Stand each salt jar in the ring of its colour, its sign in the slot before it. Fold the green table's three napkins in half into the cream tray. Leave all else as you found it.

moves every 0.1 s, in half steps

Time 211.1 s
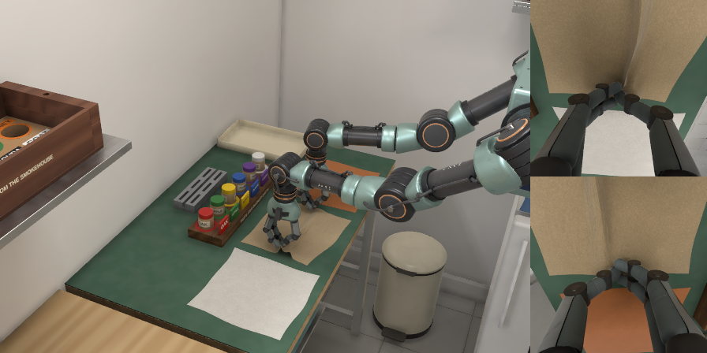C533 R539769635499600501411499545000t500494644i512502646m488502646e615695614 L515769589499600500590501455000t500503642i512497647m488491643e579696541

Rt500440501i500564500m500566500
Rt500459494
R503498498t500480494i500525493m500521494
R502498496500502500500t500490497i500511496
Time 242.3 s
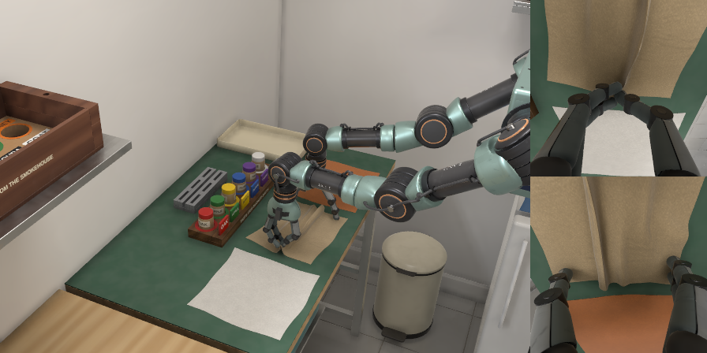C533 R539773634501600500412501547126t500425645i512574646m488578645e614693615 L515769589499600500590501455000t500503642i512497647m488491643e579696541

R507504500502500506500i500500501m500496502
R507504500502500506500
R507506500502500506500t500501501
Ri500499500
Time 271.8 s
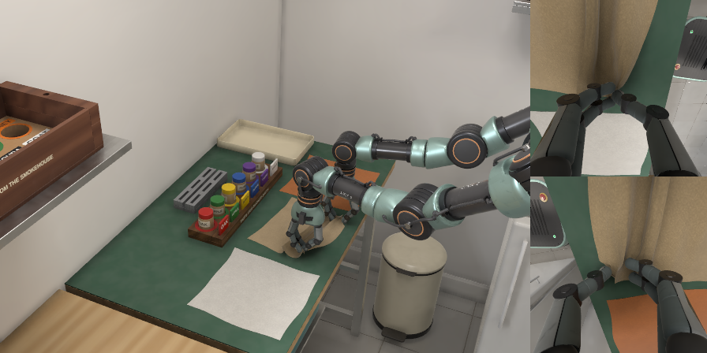C533 R558773624498600500414498551020t500482646i512516647m488522647e631695594 L531768583499600500587501451000t500499643i512488645m488489645e588698527

Rt500505500i500494500m500499500
R509508496t500505500i500494500
R509508496499500498500t500505500i500494499
Rt500505500i500496500
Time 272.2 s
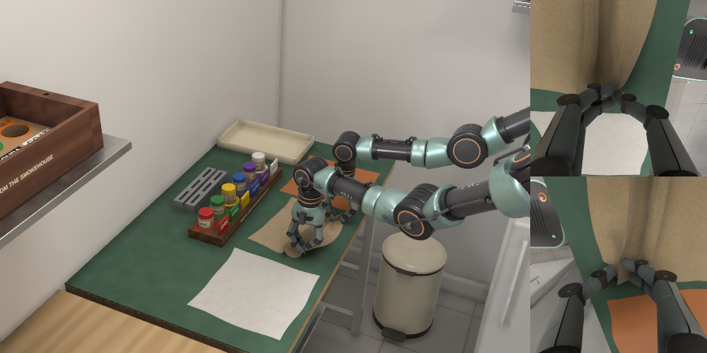C533 R558773624498600501414498551013t500487646i512512647m488522647e631695594 L531768583499600500587501451000t500499643i512488645m488489645e588698527

Rt500506499i500498499
Rt500506499
Rt500505500
Rt500504500
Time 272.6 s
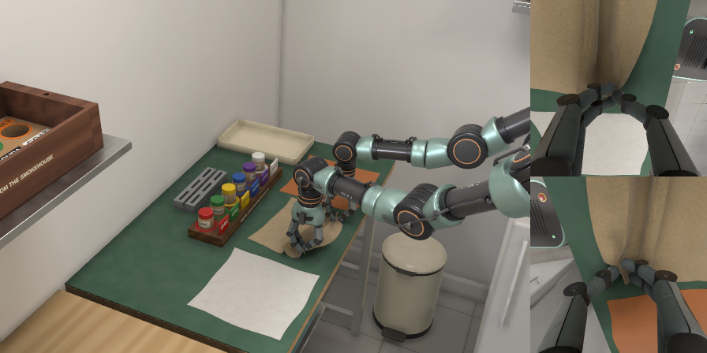C533 R558773624498600501414498551006t500493645i512512647m488522647e631695594 L531768583499600500587501451000t500499643i512488645m488489645e588698527

Rt500505500i500499500
Rt500503498i500496499m500496499
Rt500511494i500490496m500488497
R506506498t500518489i500483493m500482494
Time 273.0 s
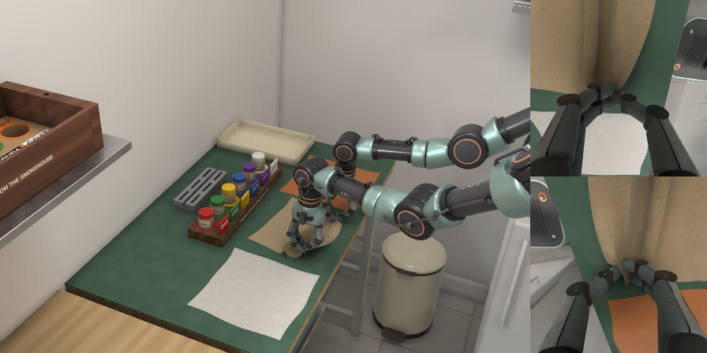C533 R558773624498600501414498551002t500497644i512511647m488521647e631695594 L531768583499600500587501451000t500499643i512488645m488489645e588698527

Rt500519489i500482492m500482494
R509506496t500517490
hold
hold
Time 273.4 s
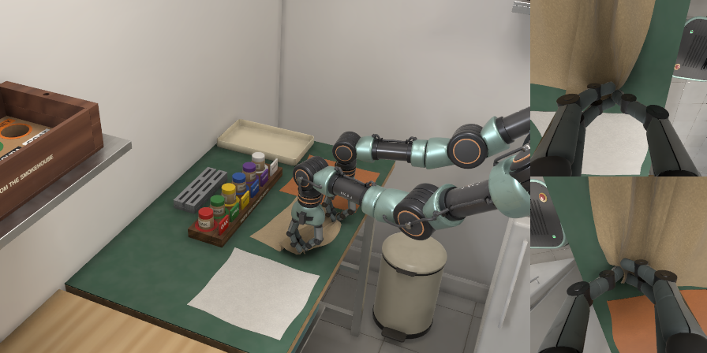C533 R558773624498600500414498551000t500498644i512511646m488515645e631695594 L531768583499600500587501451000t500499643i512488645m488489645e588698527

hold
hold
R509508496
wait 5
R509506496
hold
hold
R508508497
hold
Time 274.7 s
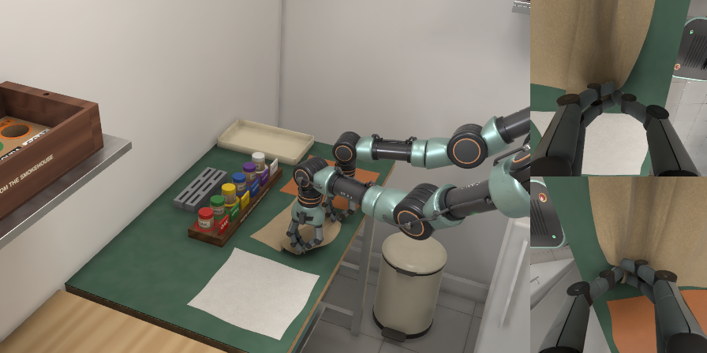C533 R558773624498600500414498551000t500498644i512511646m488515645e631695595 L531768583499600500587501451000t500499643i512488645m488489645e588698527

hold
R509506496 L502498499
hold
hold
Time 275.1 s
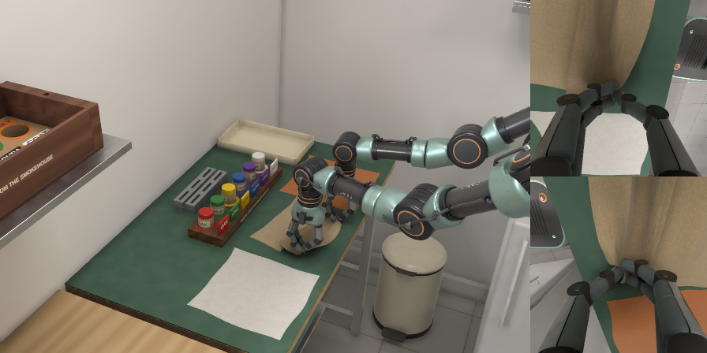C533 R558773624498600500414498551000t500498644i512511646m488515645e631695594 L531768583499600500587501451000t500499643i512488645m488489645e588698527

hold
R508500497498500497500 L502496499
R508494497495500496500 L502494499500502497500
R506482498492502496500 L500490500501506494500
R503470500492504496500 L499484498500506493500
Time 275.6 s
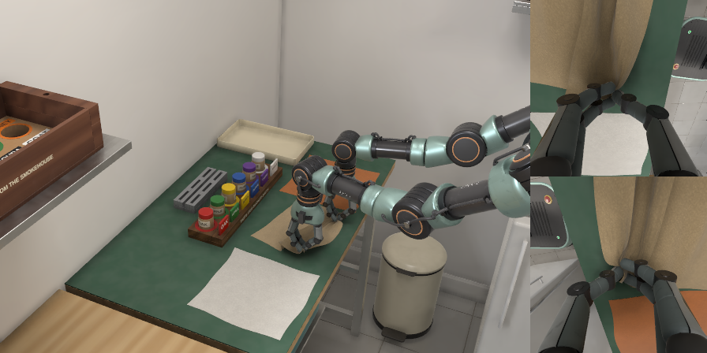C533 R558772624500600497414501552000t500499644i512510646m488514645e630694595 L531767583501600500586499449000t500499643i512488645m488489645e587697527

R502458503489506496500m500490496 L498478497500508493500
R502454503488506494500 L498474497500508490500
R502452503491504494500 L498466497501506492500
R498452501495502496500 L499460498
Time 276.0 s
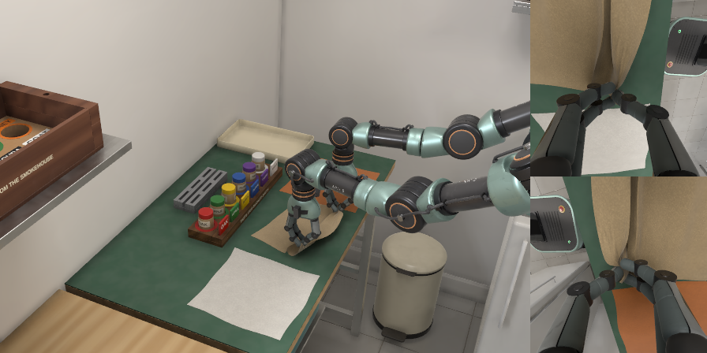C533 R558764624503599490416508554000t500499644i512510646m488513645e628691599 L530763583507600500583494445000t500499643i512488645m488489645e583694528

R501452502496500498500 L499454498500500497500
R501452502496500498500 L500450500
R501452502 L497448500500500497500
R500454503499500498500 L499452498
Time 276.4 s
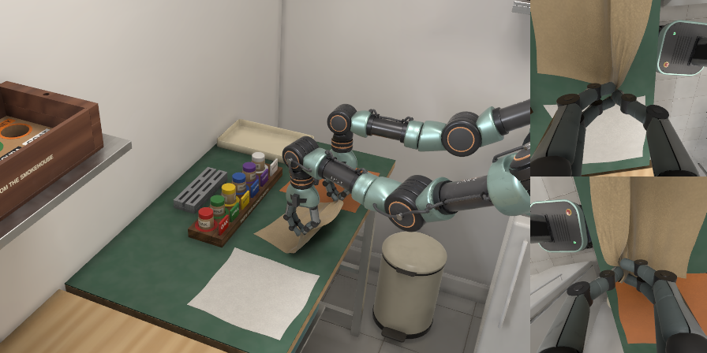C533 R557754625505599487417511554000t500499644i512510646m488513645e628689599 L529753583509600500583493445000t500499643i512488645m488489645e582693528

R501454502499500498500 L496452498499500498500
R500454503499500498500 L499454498499500498500
R500452503498500497500 L497454500500500497500
R500452503499500496500 L500454500500500497500
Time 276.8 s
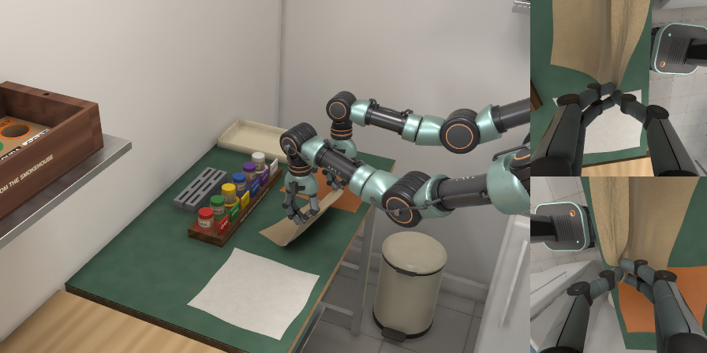C533 R557745626506599486417512554000t500499644i512510646m488513645e626687600 L528744583510599500583491445000t500499643i512488645m488489645e581691529

R500452503501500492500 L497452500
R498454501503498490500 L497452500
R498454501504498492500 L496454501500500497500
R498454501502500493500 L496454501
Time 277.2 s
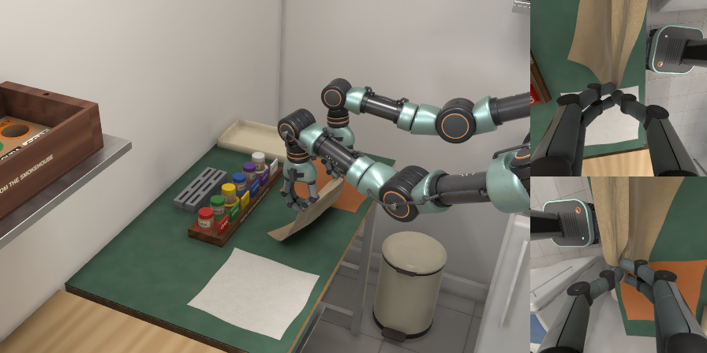C533 R556737626511599487417516554000t500499644i512510646m488513645e623680602 L528736584511599500583491445000t500499643i512488645m488489645e579688530

R498458501502500496500 L496458501
R498464501 L497466500
R500472500 L500472500
R503478500 L502480499
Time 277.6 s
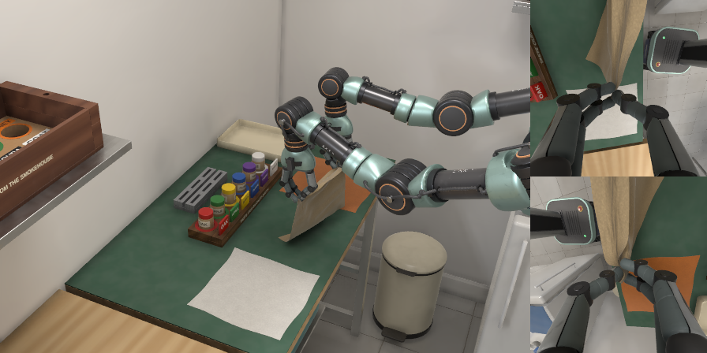C533 R555729627513598488417517554000t500499644i512510646m488513645e621676602 L526728584512599500583490445000t500499643i512488645m488489645e577685531

L502488499
hold
hold
hold
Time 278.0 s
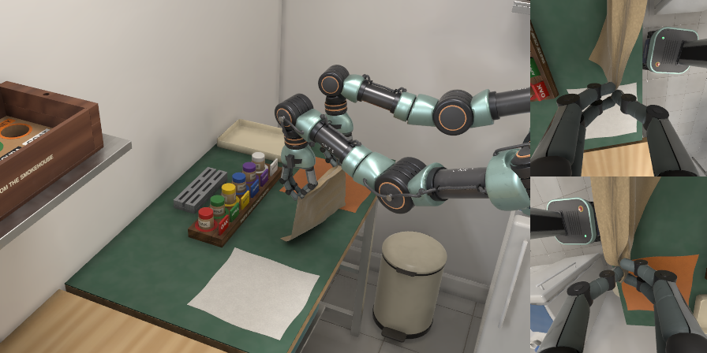C533 R555728627513598488417518554000t500499644i512510646m488513645e621676602 L526726585512599500583490445000t500499643i512488645m488489645e577684531

hold
R504496499
R504488499e498486501 L503490498e496488501
R503476498e498474501 L503478498e496474501
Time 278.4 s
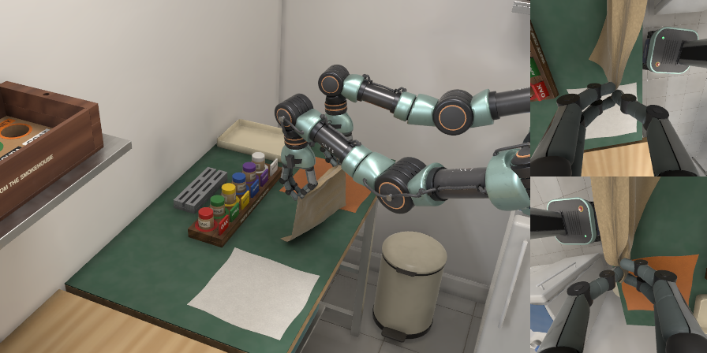C533 R555727627513598488417518554000t500499644i512510646m488513645e621676602 L526726585512599500583490445000t500499643i512488645m488489645e577684531

R503462498e498460501 L503462498e496460501
R504452499e497452502 L503450498e496452501
R504448499e497450502 L503448498e496450501
R504454499e497452502 L503454498e494452499
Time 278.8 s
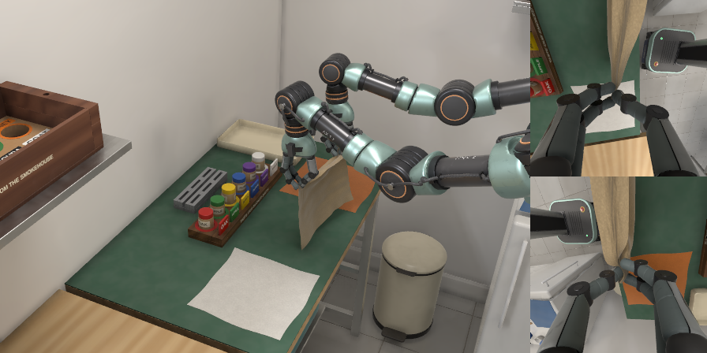C533 R555720627513598488417517554000t500499644i512510646m488513645e621668602 L526718585512599500583490445000t500499643i512488645m488489645e577676531

R503458498e498454501 L502458499e494454499
R503460498e498456501 L500460497e494456499
R504460499e498456501 L500460497e494456499
R504462499e500456503 L503462498e497458500
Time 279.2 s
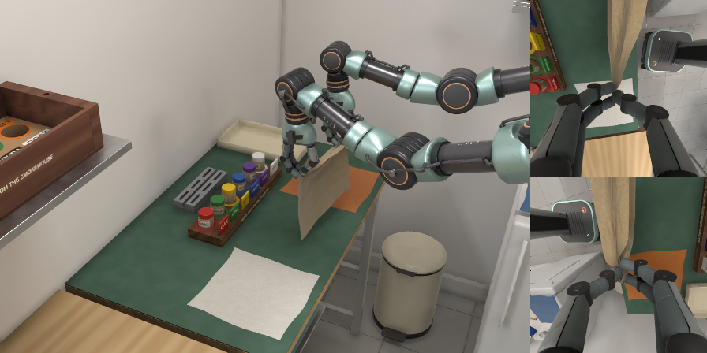C533 R555710627513598488417517554000t500499644i512510646m488513645e621660602 L526709585512599500583490445000t500499643i512488645m488489645e577668531

R506462498e500456503 L503462498e497458500
R506462498e498456501 L503464498e497458500
R504460499e498454501 L503462498e497456500
R503462498e497454502 L503462498e497456500
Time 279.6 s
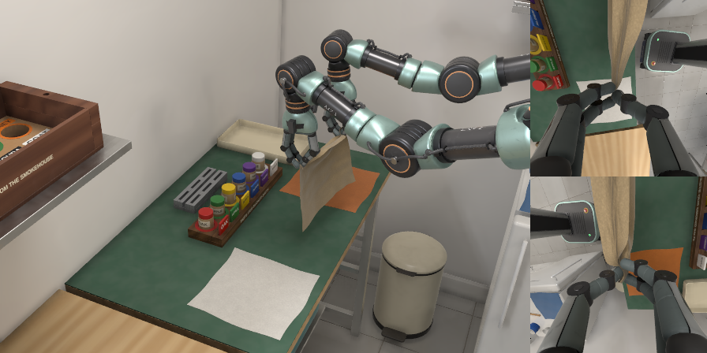C533 R555704627513598488417517554000t500499644i512510646m488513645e621653602 L526703585512599500583490445000t500499643i512488645m488489645e577661531

R503460498e497454502 L503460498e496456501
R504462499e500456503 L503462498e494456499
R504462499e500454503 L503462498e494456499
R504470499e500456503 L503468498e496456498
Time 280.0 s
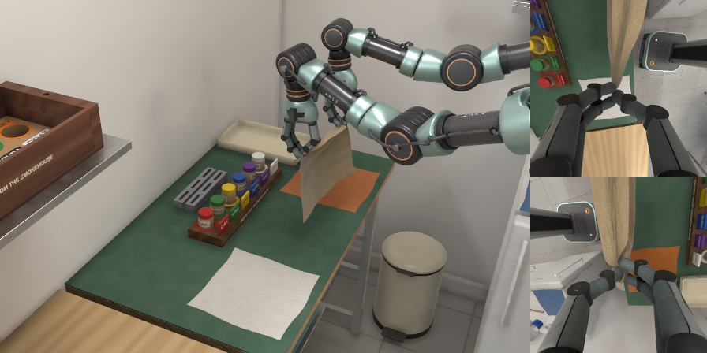C533 R555696627513598488417517554000t500499644i512510646m488513645e621645602 L526695585512599500583490445000t500499643i512488645m488489645e577653531

R504480499e500464503 L503480498e496466498
Re500478503 Le496482498
hold
L500496497
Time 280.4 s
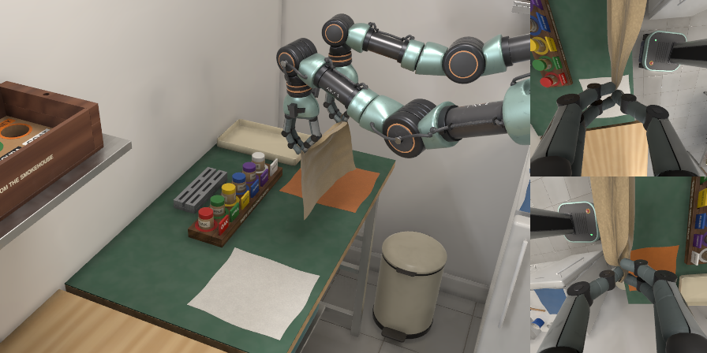C533 R555693627513598488417517554000t500499644i512510646m488513645e621641602 L526692585512599500583490445000t500499643i512488645m488489645e577650531

hold
hold
hold
hold
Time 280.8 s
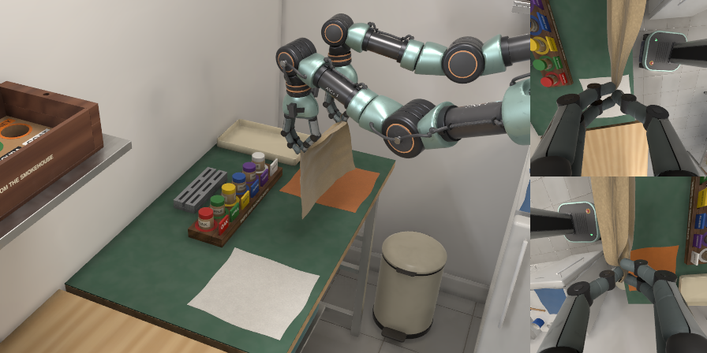C533 R555693627513598488417518554000t500499644i512510646m488513645e621641602 L526692585512599500583490445000t500499643i512488645m488489645e577650531

hold
hold
B502501498
B509503494
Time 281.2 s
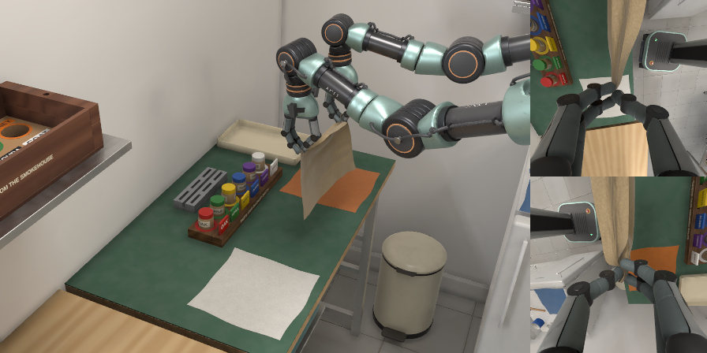C533 R555693627513598488417518554000t500499644i512510646m488513645e621641603 L526692585512599500583490445000t500499643i512488645m488489645e577650531

B518505488
B528507481
B536510475
R495502504 B542512471
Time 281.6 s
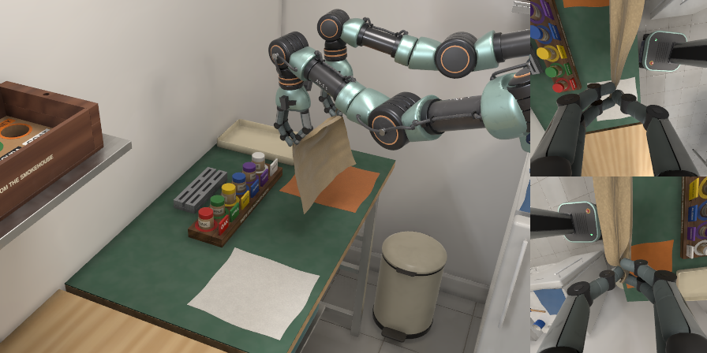C533 R552693634512598488420517557000t500499644i512510646m488513645e615640609 L522692593512599500581490442000t500499643i512488645m488489645e567649539

B549513467
B553514464
B556515461
B557515460
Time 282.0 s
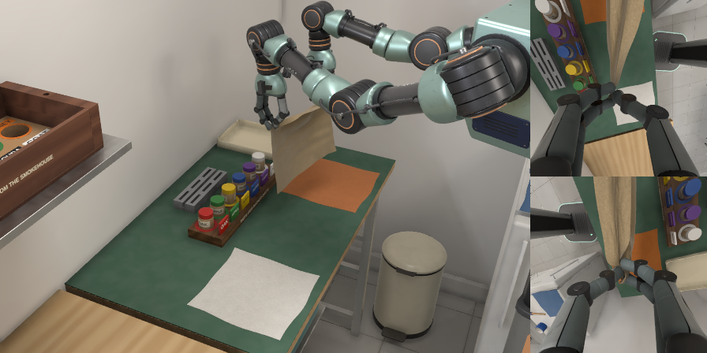C533 R542693655511598486426517566000t500499644i512510646m488513645e604641621 L507692617512599499574490433000t500499643i512488645m488489645e550650557

B556515461
B555514462
B552514464
B546512468
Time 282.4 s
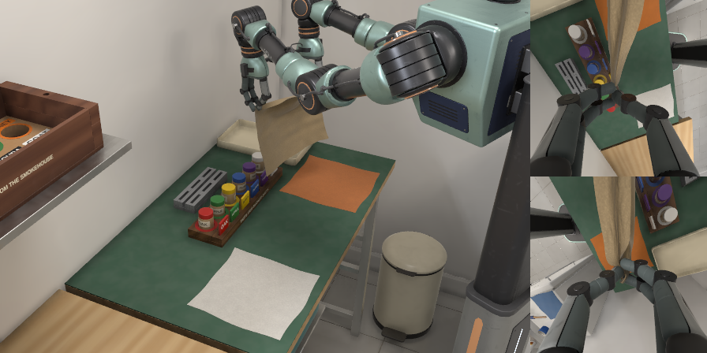C533 R536693677510598485434518573000t500499644i512510646m488513645e594641636 L497692643512599497566490426000t500499643i512488645m488489645e533650578

B538511473
B531508478
B523506484
B514504490
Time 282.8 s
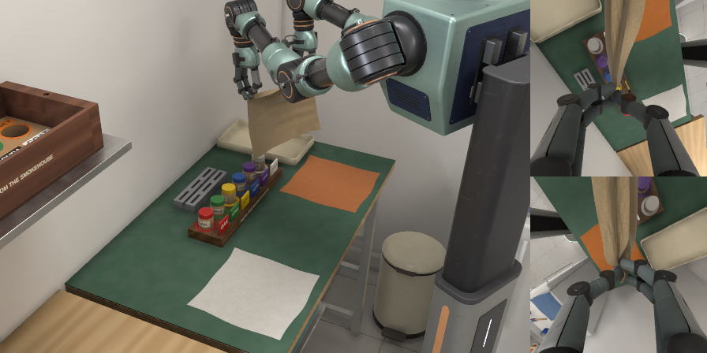C533 R533693691509598484439518577000t500499644i512510646m488513645e588642645 L492692659512599496561490421000t500499643i512488645m488489645e524650592

hold
B501501499
hold
B502501499
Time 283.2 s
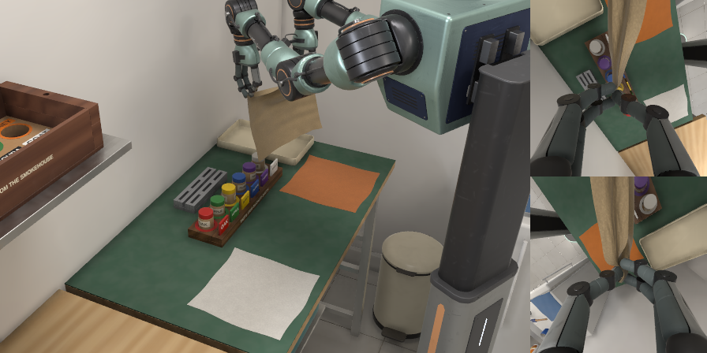C533 R534693691509598485440517578000t500499644i512510646m488513645e588642646 L493692660512599496560490421000t500499643i512488645m488489645e523650593

B504501498
B505501496
B506501496
B506502496
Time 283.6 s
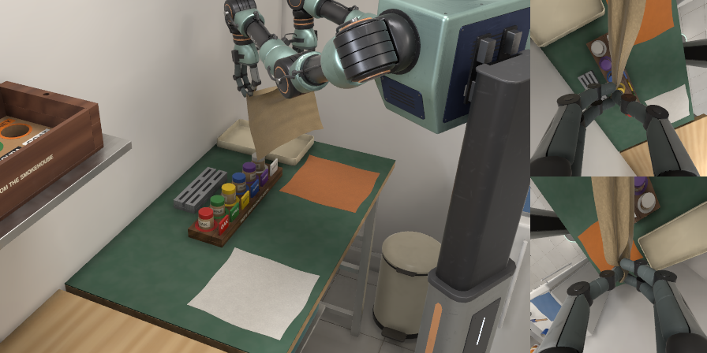C533 R533693694509598484440518578000t500499644i512510646m488513645e587641648 L492692663512599496560490420000t500499643i512488645m488489645e522649596

B507502496
B507502495
B508502494
B509503494
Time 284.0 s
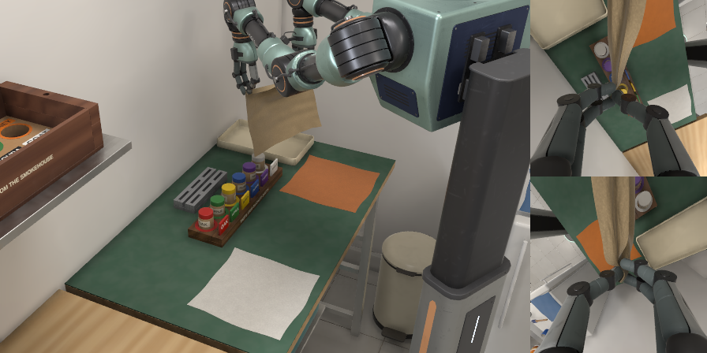C533 R533693696508598484441518579000t500499644i512510646m488513645e586641650 L491692666512599496559490420000t500499643i512488645m488489645e520650598

B510503493
B510503493
B510503493
B511503493
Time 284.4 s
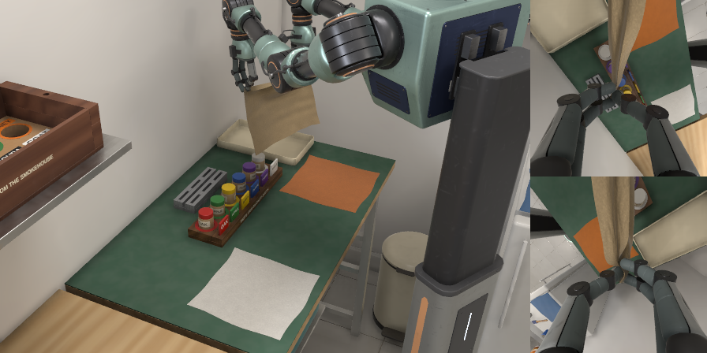C533 R532693700508598484443518580000t500499644i512510646m488513645e584641653 L490692671512599496557490419000t500499643i512488645m488489645e518650603

B511503492
B511503492
B511504492
B511503493
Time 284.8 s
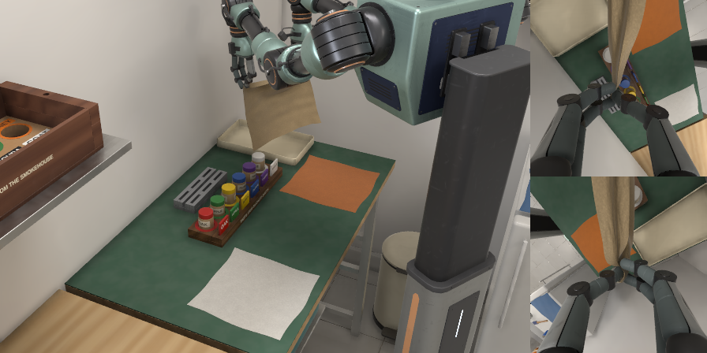C533 R532693705508598484445518581000t500499644i512510646m488513645e583641656 L489692677511599495555490417000t500499643i512488645m488489645e515650608

B510503493
B510503493
B510503492
B510503493
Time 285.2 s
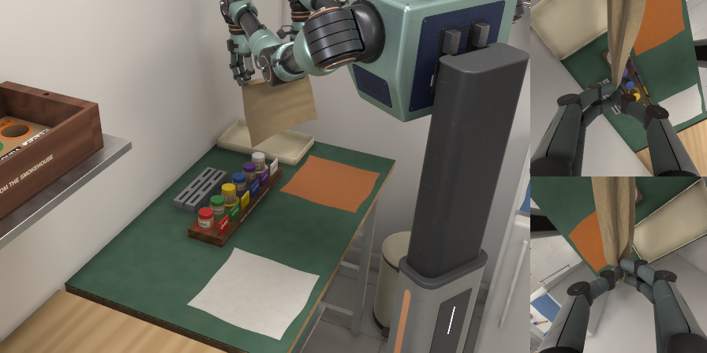C533 R532693709507598484446518583000t500499644i512510646m488513645e582641659 L488692682511599495554490416000t500499643i512488645m488489645e513650612

B510503493
B509503494
B509502494
B508502495
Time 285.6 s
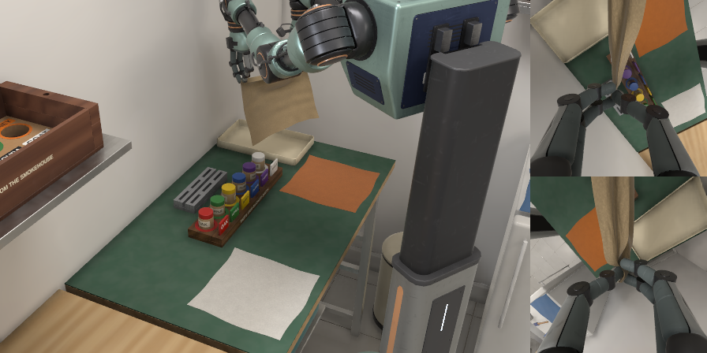C533 R531693712507598484448518583000t500499644i512510646m488513645e581641662 L487692686511599495552490415000t500499643i512488645m488489645e511650616

B507502495
B506502495
B506502496
B505502497
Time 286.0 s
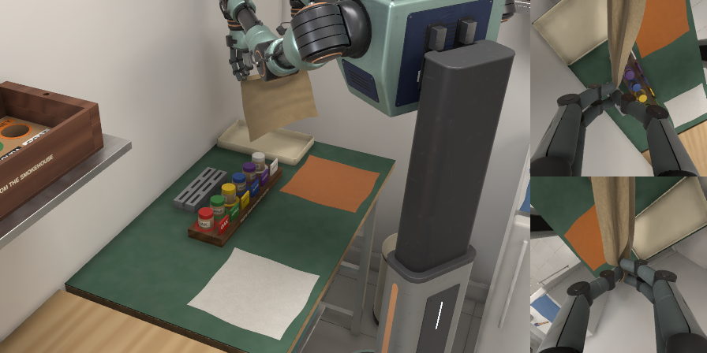C533 R531693716507598484449518584000t500499644i512510646m488513645e580642664 L487692690511599495551490414000t500499643i512488645m488489645e509650619

B504501497
B503501498
hold
hold
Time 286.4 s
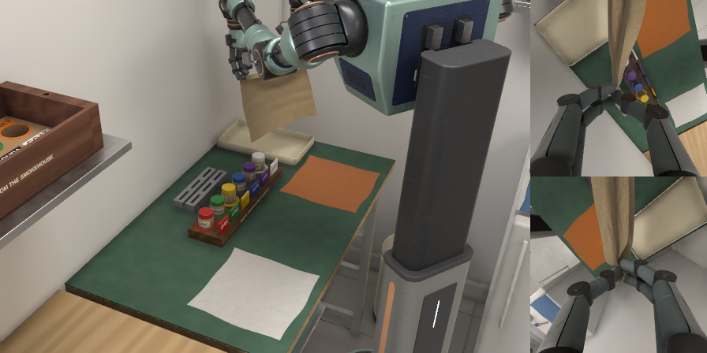C533 R531693717507598484450518585000t500499644i512510646m488513645e579641665 L486692691511599495550490414000t500499643i512488645m488489645e509650621

hold
hold
hold
hold
